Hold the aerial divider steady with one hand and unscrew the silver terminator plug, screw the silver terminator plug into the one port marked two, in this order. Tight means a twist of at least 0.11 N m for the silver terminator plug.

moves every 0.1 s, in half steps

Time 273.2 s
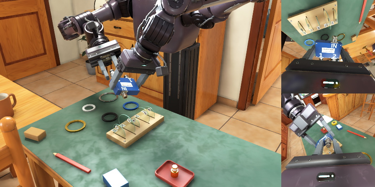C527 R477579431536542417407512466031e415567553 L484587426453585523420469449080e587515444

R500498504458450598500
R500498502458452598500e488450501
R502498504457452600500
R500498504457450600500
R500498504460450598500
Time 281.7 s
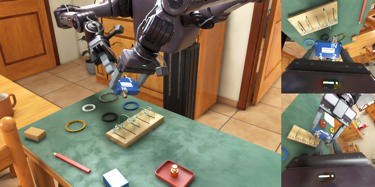C527 R477579431536542417474419448031e412554553 L484587426453585523420469449080e587515445

R500498504458452598500
R502498504458452598500
R502498504457450600500e502450498
R500498502457450600500
R500498502458450598500
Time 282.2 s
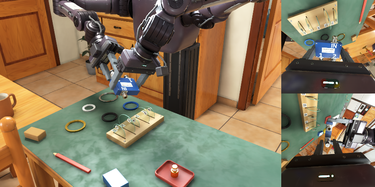C527 R477579431535542417570429494031e412540553 L484587426453585523420469449080e587515444

R500498504458450598500
R500498504458450598500e513450493
R500498504458450598500
R502498504458450598500
R500498504458452598500
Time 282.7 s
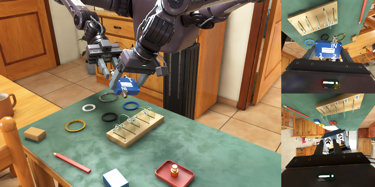C527 R477578431536542417586520547031e415527552 L484587426453585523420469449080e587515445

R500498502458452598500e523450488
R500498502460450598500
R500498504460450598500
R500498504458450598500e532454487
R500498504458450598500
